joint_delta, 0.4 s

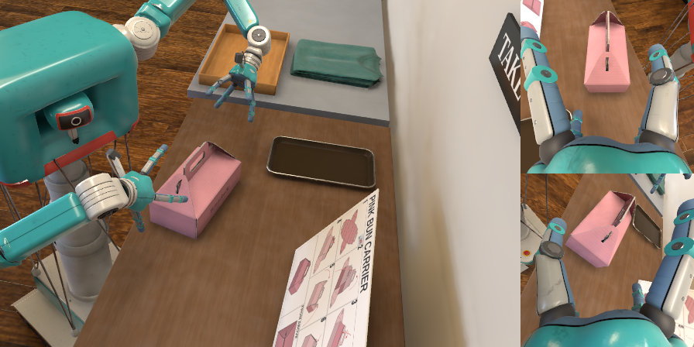R joints 58 34 -36 98 104 -76 48, 423 -12 199, -23 78 -58, 96 28 0, 126, tips 0 -73 123, 96 0 108, 0 73 123, -96 0 109. L joints 58 120 -77 124 -12 50 -143, 322 355 203, 22 -79 -57, -58 -58 58, 126, tips 0 73 123, 95 0 110, 0 -73 123, -95 0 109. Torso joints 403. Base. Camera 1077 -527 975, -44 61 -66, 77 63 8

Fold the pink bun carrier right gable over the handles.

done
